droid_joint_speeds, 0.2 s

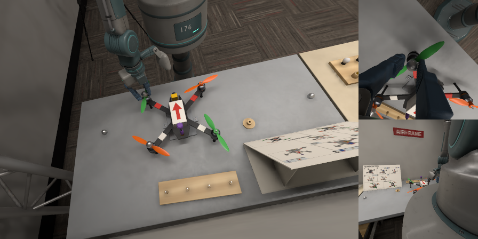R joints 44 47 118 3 15 -52, 369 -322 114, 2 0 -100, -10 99 0, 31. Torso joints 339. Base. Camera 846 -328 684, -45 10 -89, 45 89 -12

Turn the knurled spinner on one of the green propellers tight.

[0.05, -0.01, 0.01, -0.05, 0.02, -2.24, 0.65, 0.000, 0.000, 0.000, 0.00]
